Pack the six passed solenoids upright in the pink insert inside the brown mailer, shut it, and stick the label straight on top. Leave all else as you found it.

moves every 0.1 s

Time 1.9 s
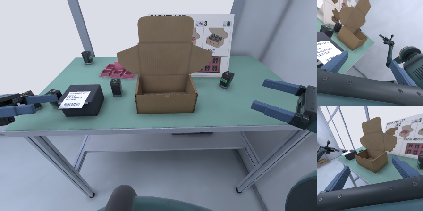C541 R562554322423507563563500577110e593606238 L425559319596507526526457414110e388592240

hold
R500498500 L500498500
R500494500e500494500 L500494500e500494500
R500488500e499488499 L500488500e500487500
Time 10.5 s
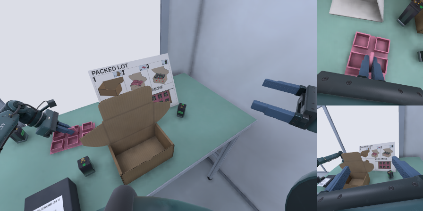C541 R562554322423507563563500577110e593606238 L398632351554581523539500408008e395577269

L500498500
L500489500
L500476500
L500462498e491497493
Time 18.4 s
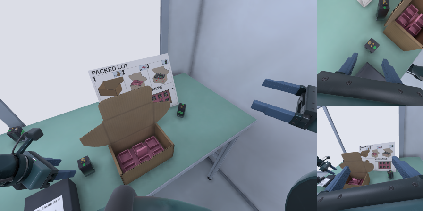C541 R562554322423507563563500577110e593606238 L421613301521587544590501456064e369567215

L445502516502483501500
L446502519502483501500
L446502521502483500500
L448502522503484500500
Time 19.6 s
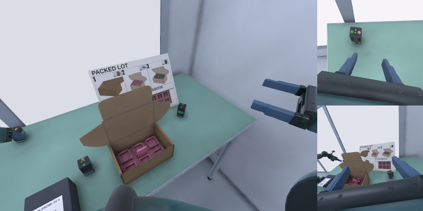C541 R562554322423507563563500577110e593606238 L354615332484581557596501527064e372572225

L456501525503486501500
L467501520502489501500
L477501514502492501500
L489500507
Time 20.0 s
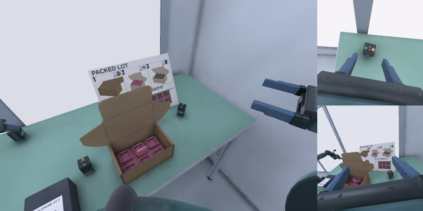C542 R562554322423507563563500577110e593606238 L341616339476579556592500540064e375575236

L497499502
L500499500500500500500
hold
L500501501
L497507507500501500500
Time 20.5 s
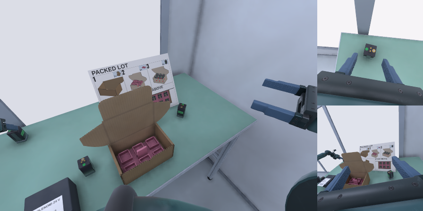C541 R562554322423507563563500577110e593606238 L340616340475579556591500541064e375576236

L494515513500502500500
L493522518500502500500
L492525520500502500500
L493521517
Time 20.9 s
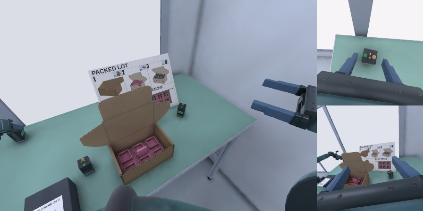C541 R562554322423507563563500577110e593606238 L338623346477579557592500539064e379578246

L495516512
L498509506
L499503502
hold
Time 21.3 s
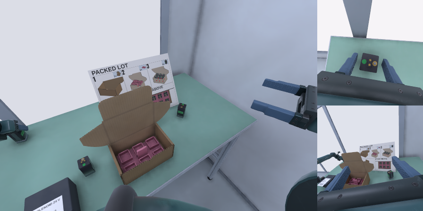C541 R562554322423507563563500577110e593606238 L336629350477579557592500538064e382578252

L500500500500500500460
L500500500500500500460
L500500500500500500460
L500500500500500500460
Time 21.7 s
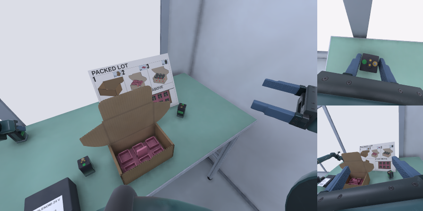C541 R562554322423507563563500577110e593606238 L336629350477579557592500538041e382578252

L500500500500500500460
L500500500500500500462
L500498500
L500489500
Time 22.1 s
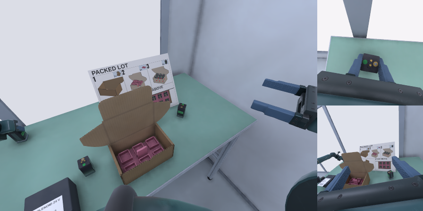C542 R562554322423507563563500577110e593606238 L336629350477579557592500538038e382578252

L500476500
L502460498
L507450495
L517451489498499499500
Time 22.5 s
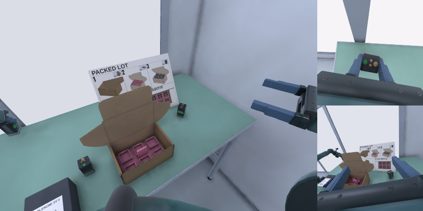C542 R562554322423507563563500577110e593606238 L338611348477579556592500538037e378574248

L528458482497499498500
L537470475496499498500e490497475
L543481471495498498500
L546488470495498497500
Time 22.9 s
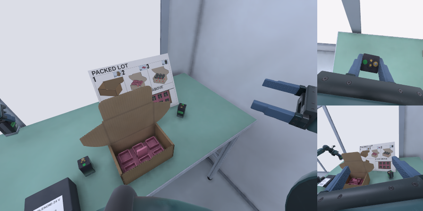C541 R562554322423507563563500577110e593606238 L354600338477583551591500541037e374572238

L547489469495498497500
L547490468494498497500
L547490468494498497500
L547490469495498497500
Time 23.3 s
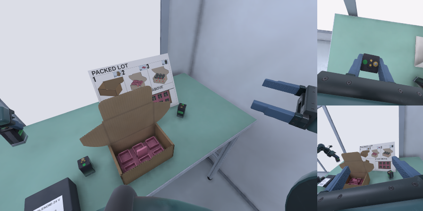C541 R562554322423507563563500577110e593606238 L372596326479587545590499543037e371570230

L547490469495499497500
L548491470494499497500
L549491471494498498500
L551491473495498498500
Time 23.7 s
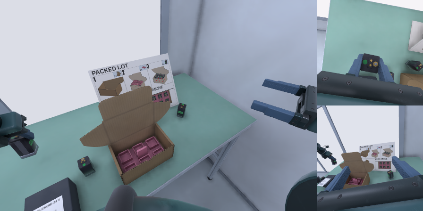C542 R562554322423507563563500577110e593606238 L395592312481591537589500546037e371570230

L551492476496498498500e504501519
L553494480497498498500e503494525
L555495484498498499500e505492534
L556497488498498499500e511494543
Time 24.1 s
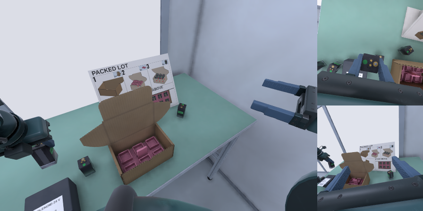C541 R562554322423507563563500577110e593606238 L418590304482593533588500548037e373568241

L556499493e518494549
L557500498500499500500e524491554
L556501503502498501500e529487556
L555503508503498502500e534484555
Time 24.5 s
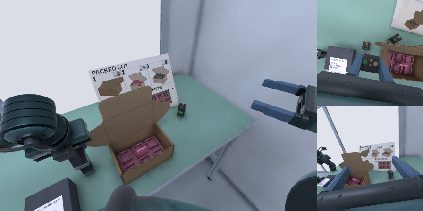C542 R562554322423507563564500577110e593606238 L442590304480592534586500551037e383565263

L553505512503499502500e539479551
L553507517504499502500e542475547
L551508521505499502500e546472542
L549509524505499503500e546471536
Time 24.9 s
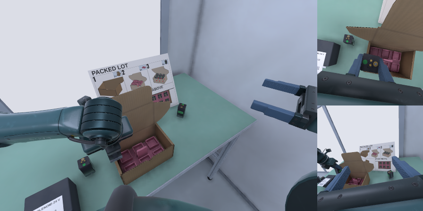C541 R562554322423507563564500577110e593606238 L462593310476589538585500552037e401555284

L547510527506499503500e548470530
L546511530507500503500e551468525
Re501501501 L544512532507500503500e553471519
L541511533507500503500e552484513
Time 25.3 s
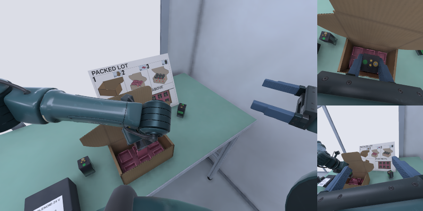C542 R562554322423507563563500577110e593606238 L483599325470583547585500553037e423542295

L539510532506500503500
L530508524505500502500
L521506516504500501500
L511503508
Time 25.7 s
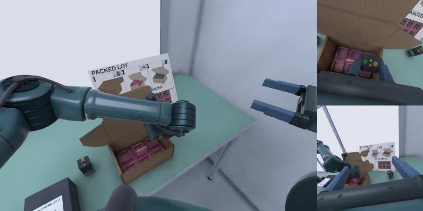C542 R562554322423507563563500577110e593606238 L495603334467579552584500554037e439542297

L504500503
hold
hold
L495506508
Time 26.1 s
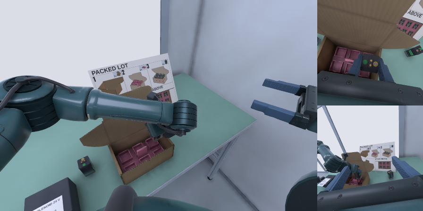C542 R562554322423507563563500577110e593606238 L495603335468579552584499554037e440543297

L491513517
L489523521
L490530519
L494534511
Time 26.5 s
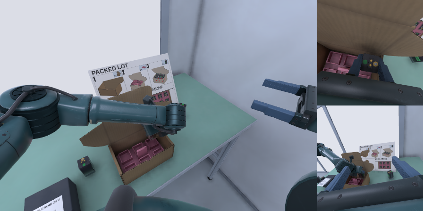C542 R562554322423507563563500577110e593606238 L490614343467579552584500554037e439547297

L498533503
L501527499
L501520499
L500516500
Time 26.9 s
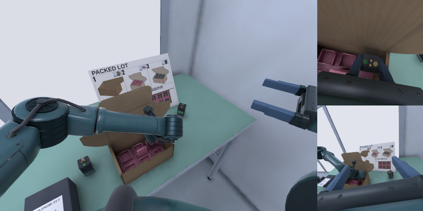C541 R562554322423507563563500577110e593606239 L490623344467579552584499554038e441554296

L500515499
L500516499
L501516499
hold
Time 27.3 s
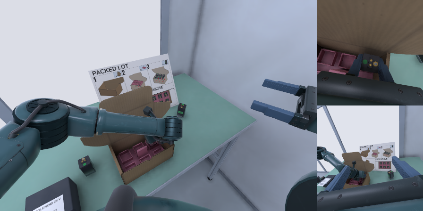C541 R562554322423507563563499577110e593606239 L490624344467578554584498554038e441555297

hold
L501506499
L501496499
L501484499
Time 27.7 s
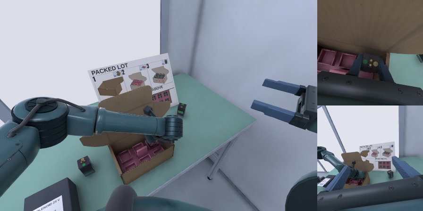C542 R562554322423507563563500577110e593606238 L490623343467578553584499554038e440554296

L501471500
L500466499
L500468500
L500474500e497483501
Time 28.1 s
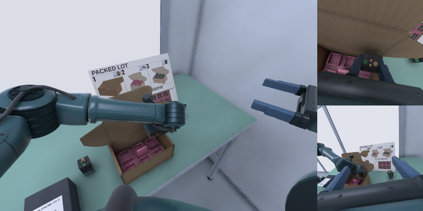C542 R562554322423507563563500577110e593606238 L490609343468579552584499554038e438547297

Re499500499 L500479500e499485501
L499487500
hold
hold
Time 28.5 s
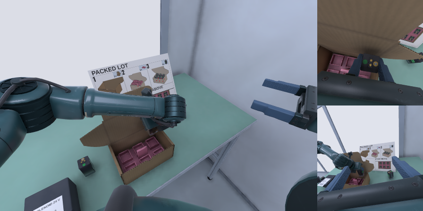C542 R562554322423507563563500577110e593606238 L490605343467579552584499554038e437543297

hold
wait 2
L501508499
L500518499500501500500
L500527499
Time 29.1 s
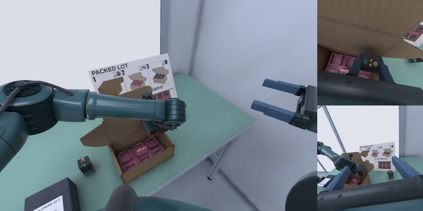C541 R562554322423507563563500577110e593606238 L490609343468579552585500553038e438546297

L500531500500501500500
L500529499
L500524499
L501518499
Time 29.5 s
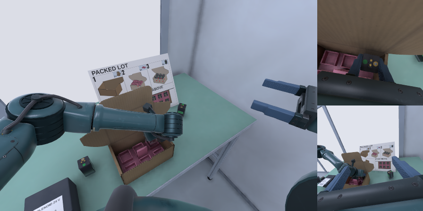C542 R562554322423507563563500577110e593606238 L490620343468579552585500553038e440553296

L501514500
L500512500
L500510500
L500506500
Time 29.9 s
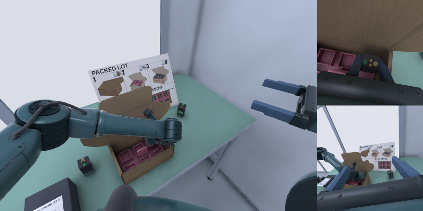C542 R562554322423507563563500577110e593606238 L490627343468579552585500553038e441556296

L500502499
hold
hold
L500500500500500500510
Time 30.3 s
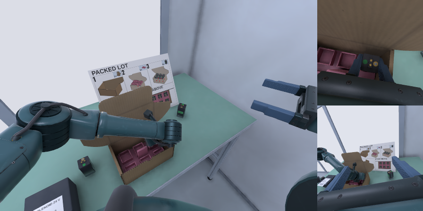C542 R562554322423507563563500577110e593606238 L490628343468579552585500552038e441556296

L500500500500500500505
hold
hold
hold
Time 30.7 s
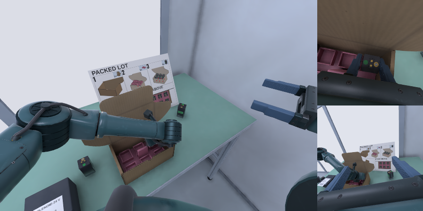C542 R562554322423507563563500577110e593606238 L490628343468579552585500552043e441556296

hold
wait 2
L499498500
L499489500
L499478500
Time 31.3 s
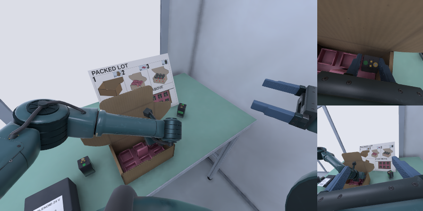C542 R562554322423507563563500577110e593606238 L490626343468579552585500552043e440555296

L499465500
L498456497499501500521
L492462487496506500500
L485474476492511499500
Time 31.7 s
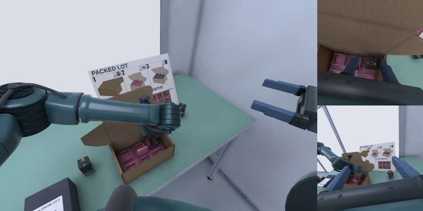C541 R562554322423507563563500577110e593606238 L488610340470580552587501549052e434546297

L481486469490514499500e463484495
L480495466489516499500e461488492
L479500465489516499500e462491490
L479501465489516499500
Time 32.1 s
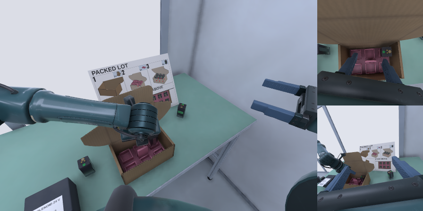C541 R562554322423507563563500577110e593606238 L480606326483588545596505528064e417540293

L479501464489516499500
L479500465489516499500
L478500466489517499500
L476501468490518499500
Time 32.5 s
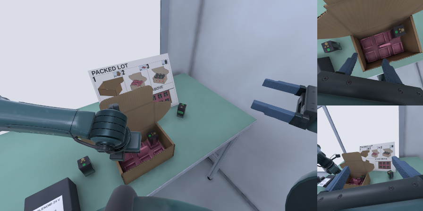C541 R562554322423507563563500577110e593606238 L470606309495594533600506499064e402538286

L474502472493518498500
L473503476495518498500
L472503481496518497500
L470504485498518497500e463497459
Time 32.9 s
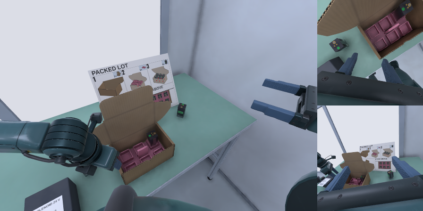C542 R562554322423507563563500577110e593606238 L458607300507596526596501472064e385538272

L469505490500518496500
L470505494502518495500
L470506498504518494500
L470506501505518494500
